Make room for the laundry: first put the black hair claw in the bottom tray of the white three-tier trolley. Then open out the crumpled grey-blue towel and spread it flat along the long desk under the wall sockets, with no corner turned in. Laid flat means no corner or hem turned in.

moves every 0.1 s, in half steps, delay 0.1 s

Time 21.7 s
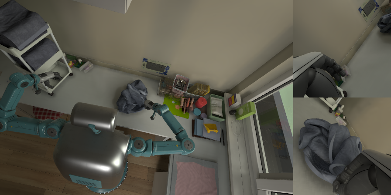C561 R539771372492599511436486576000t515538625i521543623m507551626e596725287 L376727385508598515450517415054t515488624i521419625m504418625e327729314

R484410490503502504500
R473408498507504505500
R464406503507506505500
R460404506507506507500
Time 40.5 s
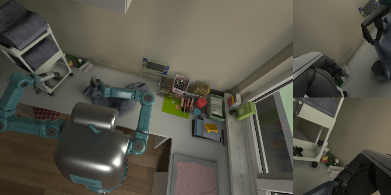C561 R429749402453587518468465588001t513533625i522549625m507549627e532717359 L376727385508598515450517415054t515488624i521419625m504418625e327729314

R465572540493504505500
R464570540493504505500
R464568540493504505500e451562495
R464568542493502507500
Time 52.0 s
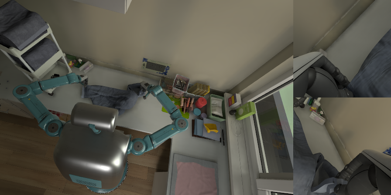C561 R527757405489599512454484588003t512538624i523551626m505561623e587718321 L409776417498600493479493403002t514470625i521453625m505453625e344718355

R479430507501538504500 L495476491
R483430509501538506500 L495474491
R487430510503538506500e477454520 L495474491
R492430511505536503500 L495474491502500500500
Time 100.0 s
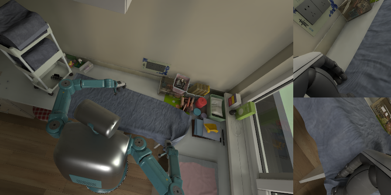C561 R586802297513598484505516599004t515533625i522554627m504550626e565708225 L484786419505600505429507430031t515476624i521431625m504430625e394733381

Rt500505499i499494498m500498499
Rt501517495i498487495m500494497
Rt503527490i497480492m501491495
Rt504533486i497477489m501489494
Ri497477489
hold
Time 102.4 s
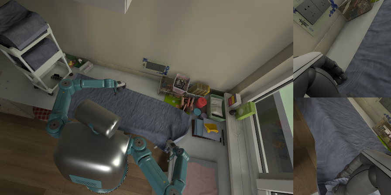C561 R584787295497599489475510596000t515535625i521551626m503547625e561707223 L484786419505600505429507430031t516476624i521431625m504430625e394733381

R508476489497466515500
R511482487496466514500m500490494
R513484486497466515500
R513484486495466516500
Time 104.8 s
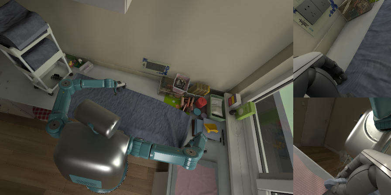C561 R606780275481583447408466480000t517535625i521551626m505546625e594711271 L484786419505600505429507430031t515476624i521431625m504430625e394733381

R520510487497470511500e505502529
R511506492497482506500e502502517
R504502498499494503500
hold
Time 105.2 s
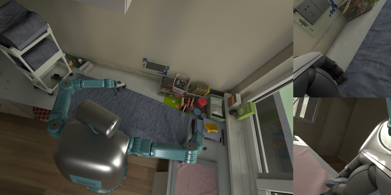C561 R610782272486580441417458463000t518535625i521551626m505545625e595712277 L484786419505600505429507430031t515476624i521431625m504430625e394733381

R500500500
hold
E493501
E470503
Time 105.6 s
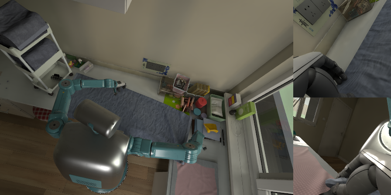C561 R610782272485580442418458462000t518535625i521551626m505545625e595712277 L484786419505600505429507430031t516476624i521431625m504430625e394733381

E440507
E417509
E413510
E430508
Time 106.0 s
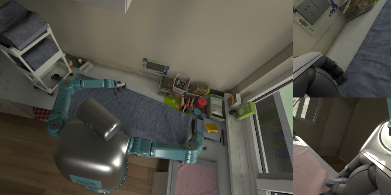C561 R610782272485580442418458462000t518535625i521551626m505545625e595712277 L484786419505600505429507430031t516476624i521431625m504430625e394733381

hold
hold
hold
hold
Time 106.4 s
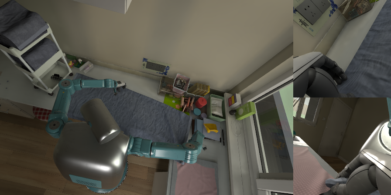C561 R610782272485580442418458462000t518535625i521551626m505545625e595712277 L484786419505600505429507430031t516476624i521431625m504430625e394733381

hold
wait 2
R496500502
R493500507
R489500509
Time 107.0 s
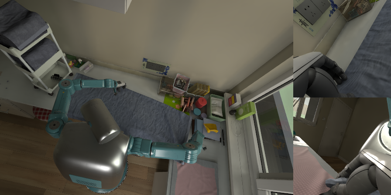C561 R609782272486580442418458462000t518535625i521551626m505545625e595712277 L484786419505600505429507430031t515476624i521431625m504430625e394733381

R489500509
R489498509
R491498509
R494500505
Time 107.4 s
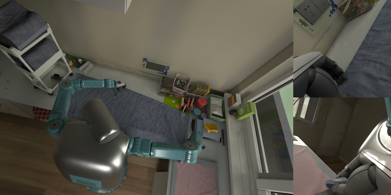C561 R607781274486580442417458462000t518535625i521551626m505545625e595711277 L484786419505600505429507430031t515476624i521431625m504430625e394733381

Rt501531486
R500496500t500522491i499488495m500500498
R502492501t498503497i500505499m499511501
Rt497489499i499512499m499520501
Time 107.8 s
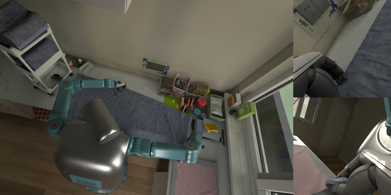C561 R606781275486580442418458462000t518535625i522552626m505546625e595710277 L484786419505600505429507430031t515476624i521431625m504430625e394733381

Rt497486500i499517500m499518501
R500500500t499485501i499518499m500514500
Rt500494501i500509500m500508500
Rt500499500i500502500
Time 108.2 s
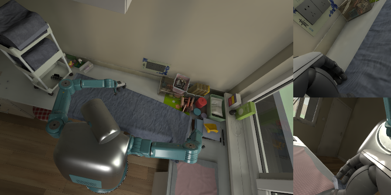C561 R606780275486580442418458462029t515524624i521569626m504566625e595710277 L484786419505600505429507430031t515476624i521431625m504430625e394733381

R503498500t500502500
R521494495502506497500
R540490492507514493500i500499500
R549486491510516493500e500496510
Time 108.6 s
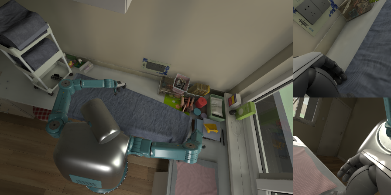C561 R608780274485580442417459464033t515523624i521571626m504570625e595710277 L484786419505600505429507430031t516476624i521431625m504430625e394733381

R547482492509516491500e499490519
R537472500511520488500
R524464508515524486500
R514454515515528486500
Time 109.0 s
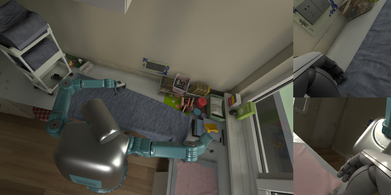C561 R617776273483586451410467473032t515523625i521570626m504570625e595708279 L484786419505600505429507430031t516476624i521431625m504430625e394733381

R506448519515528486500
R503446520514528483500
R503444520514528483500
R504444522516528484500
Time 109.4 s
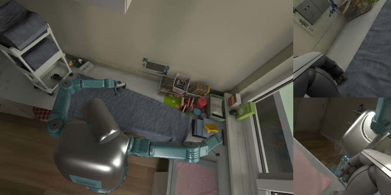C561 R619765277485593465403480489032t515523625i521570626m504570625e592699277 L484786419505600505429507430031t515476624i521431625m504430625e394733381

R504446522516528484500
R502446521516530484500e480472463
R503446520516530484500e479480453
R503448520516528484500
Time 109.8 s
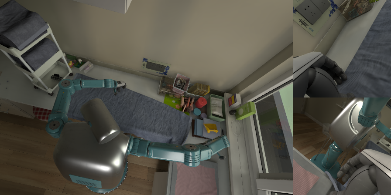C561 R620753283490597480401492509032t515523625i521570626m504570625e588691271 L484786419505600505429507430031t515476624i521431625m504430625e394733381

R503452520516526484500
R501468513510516490500e485488477
R501488506504506498500
hold
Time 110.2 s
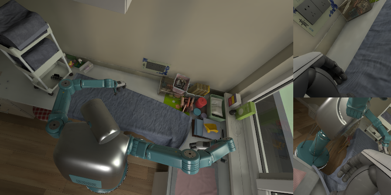C561 R621744287498600491404500526032t515523625i521570626m504570625e583687263 L484786419505600505429507430031t516476624i521431625m504430625e394733381

hold
hold
R500502500
hold
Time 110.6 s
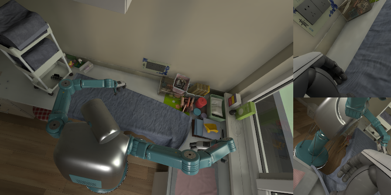C561 R621744287497600492404500527032t515523625i521570626m504570625e583688263 L484786419505600505429507430031t515476624i521431625m504430625e394733381

hold
hold
hold
hold
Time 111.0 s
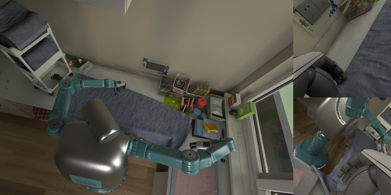C561 R621744287497600492404500527032t515523625i521570626m504570625e583688263 L484786419505600505429507430031t515476624i521431625m504430625e394733381

hold
hold
hold
hold
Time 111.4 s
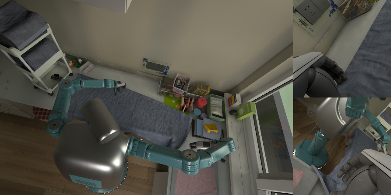C561 R621744287497600492404500527032t515523625i521570626m504570625e583688263 L484786419505600505429507430031t515476624i521431625m504430625e394733381

hold
hold
hold
hold
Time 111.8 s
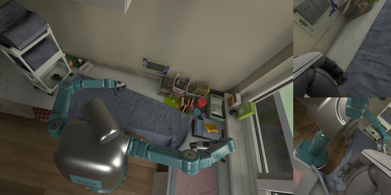C561 R621744287497600492404500527032t515523625i521570626m504570625e583688263 L484786419505600505429507430031t515476624i521431625m504430625e394733381

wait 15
R477540505499502492500e484498464
R453580511500502483500e472502433
R443594511502502480500e472516423
R445594512504504481500e475520435
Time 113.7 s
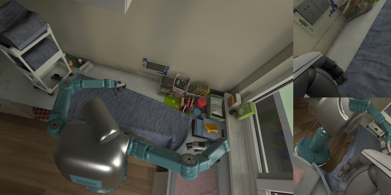C561 R616752288504600491404506528032t515523625i521570626m504570625e581688256 L484786419505600505429507430031t515476624i521431625m504430625e394733381

R445594512503504482500
R447590511503504482500 L499506504
R464572509501502488500 L502506514
R485554504501500496500 L505506523
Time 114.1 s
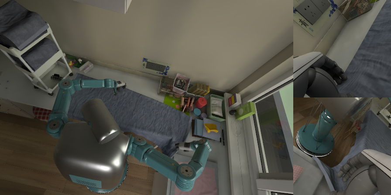C561 R605773290518598493407519531032t515523625i521570626m504570625e576690246 L484786419505600505429507430031t516477624i521431625m504430625e394733382

R496544502 L506506529
R499536502 L510502527
R499522502 L527476510
R502510501 L554448487501502498500t500497500i500501500m500501500
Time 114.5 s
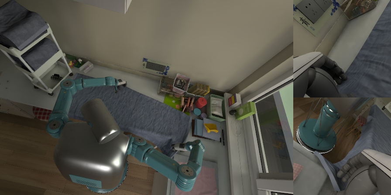C561 R603783290520598493407521531032t515523625i521570626m504570625e578693246 L486786424504600505429506430033t516478624i521431625m504430625e397733382

L577452469503506495500t500488498i500506499m500504500e554474500
L588476460505508494500t501479495i500512497m500507499e562488496
L595494457506510492500t499498500i501503500m500503500e567504492
L598502457507512490500t500501501i500500501e571510490
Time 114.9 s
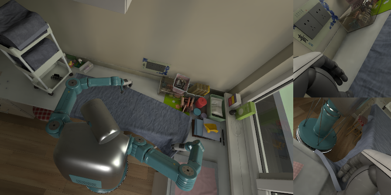C561 R603784291520598493407521531032t515523625i521570626m504570625e579694246 L501778419507600506427509432017t516467622i521437624m504433625e409729382

L600502456507512490500t501494499i500505499m500503499
L599504455507512490500t500503501i500499500m500500501
L596506456507512490500t500495499i500504499m500503500
L587510461507510493500t499508502i500495502m500500501
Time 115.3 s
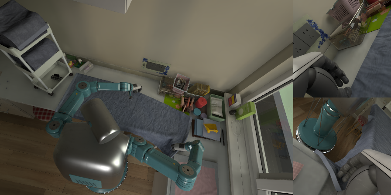C561 R603784291520598493407521531032t515523625i521570626m504570625e579694246 L523778410514598510422517440010t516463622i521441624m504436624e425731379

L560526474505508494500
L529538487502504497500e525518486
L508530496
hold
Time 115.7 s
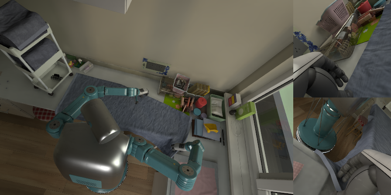C561 R603784291520598493407521531032t515523625i521570626m504570625e579694246 L536783404519597512420522445019t515470624i521436626m504436625e436735374

hold
hold
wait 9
R500502500 L500502500
R500504500 L502504501
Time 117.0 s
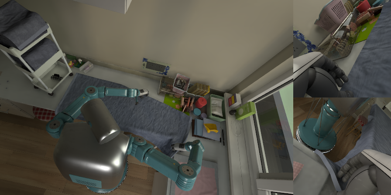C561 R603784290520598493407521531032t515523625i521570626m504570625e578694246 L536785404519597513420523445020t515471624i521436626m504436625e436736374

R500506500 L502506501
R502506501
R503504500 L500504500
R501504498 L500506500
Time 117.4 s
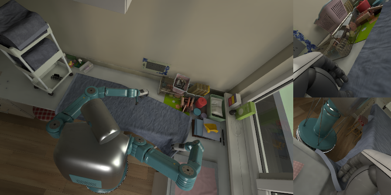C561 R603785291520598493407521531032t515523625i521570626m504570625e579694247 L537785404519597513420523445020t515471624i521436626m504436625e436736373

R500504500
R502504501 L500506503
R511504498 L503506512
R521504495 L505506523
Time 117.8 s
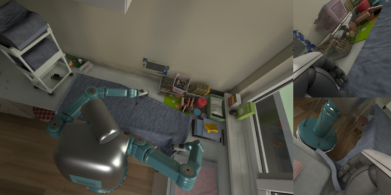C561 R604785290519598493407521531031t515523625i521570625m504570625e579695247 L537786404519597513420523445019t515470624i521436626m504436625e436736373

R525502493 L505506528t500501501
R525502493i501501500 L506504529
R523502495 L506504529
R525502496 L505504531
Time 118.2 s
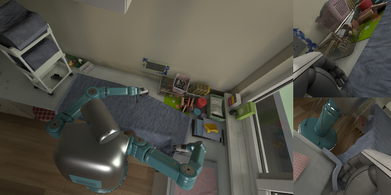C561 R608785289519598493407520531032t515523625i521570625m504570625e580696247 L538785409519597512419522445019t516470624i521436626m504436625e439736372

R526502494i500501500 L505504531t498502500
R525500493 L505504528
R515500496 L503504520
R506502499 Lt498501500
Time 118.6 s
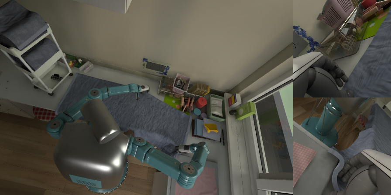C561 R613785288519598493407520531032t515523625i522571625m504571625e582698249 L539785415519597512419522445020t516471625i521436626m504436625e443737369

R503502500
Ri499500500
hold
Lt498500500
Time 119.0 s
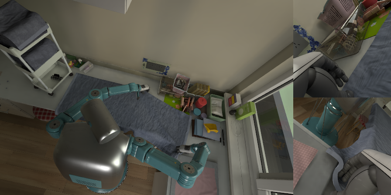C561 R614785288519598493407520531032t515523625i521571625m504571625e582698249 L539785416519597512420523445020t516471625i521436626m504436625e444737369

Rm501499500
hold
Lt498500500
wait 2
Ri501500500
Rm499500500
L496490499
L491466496
R500500500 L485444494t499506500i500495500m500494500
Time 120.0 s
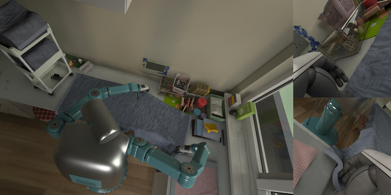C561 R614785288519598493407521531032t515523625i522570625m504570625e582698249 L538784416519597512420522445020t514471624i521436626m504436625e443736369

R500498500 L479438492500498500500t501511500i500489500m500489500
R502490501 L462442488500496500500t501514500i500486500m500486500
R503478500i499500500 L438446483499492502500e427462536
R503468500 L419446479499488502500e416460535
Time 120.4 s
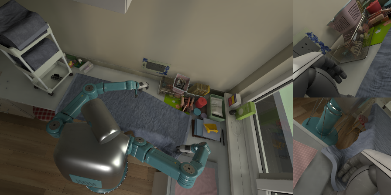C561 R614784288519598493407521531032t515523625i522570625m504570625e582698249 L532771413518597513421523443043t514482625i521424626m504424625e435730375

R501466498 L413450477498486503500e413464529
R503466502t500494500i500505500m500505500 L413452477496486502500e418468522
R505462503499500504500t500491500i500509500m500509500 L410456477499486502500e415470515
R505456503500498507500 L408456478499488502500
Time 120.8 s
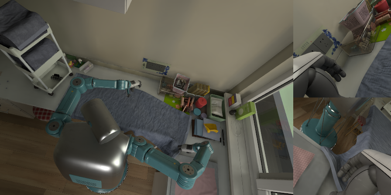C561 R615776288519598493407520531037t515521625i521573625m504573625e580695248 L513760408516598514427522435050t514486625i521421626m504421625e417722381

R508454503499498509500 L408458478499488502500
R508454506499498512500 L408460478499486502500
R508454506499498512500 L409460476499486502500
R509452504499498509500 L409460476497488500500e422468488
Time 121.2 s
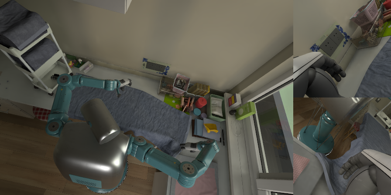C561 R616766289512599493405513529049t515515625i521579625m504579625e581695249 L493751403515597516434522428050t514486625i521421626m504421625e399717382

R508452506499498509500 L408462478497488500500e423470484
R507454507499498512500 L408462478498486503500
R508454506499500512500 L408460478498486503500
R509454504499500509500e509496521 L408458478499488502500
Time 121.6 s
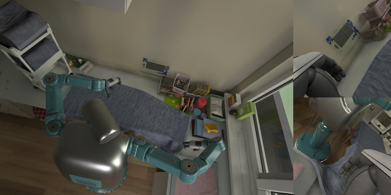C561 R617756290504600492404506528050t515515625i521579625m504579625e583695253 L474742398513598517441522422050t514486625i521421626m504421625e382712379

R508452506499498509500e510496524 L408460478499488502500
R506464505499498509500 L428470483499490502500
R503484502 L467486491
L492498497
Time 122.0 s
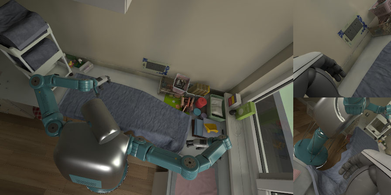C561 R619747291498600492404500527050t515515625i521579625m504579625e585695257 L457735394512598518447522418050t514486625i521421626m504421625e367709372

hold
hold
E508499
E529498
